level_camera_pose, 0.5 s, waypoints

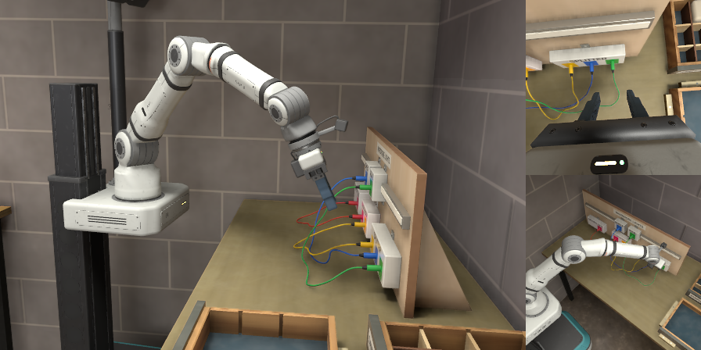R 153 266 997, 43 90 -5, -10 0 -100, 48. Base. Camera 476, 0 21 98, 100 -2 0
R538566499543590495490500400048 B500500500

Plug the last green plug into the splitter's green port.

done
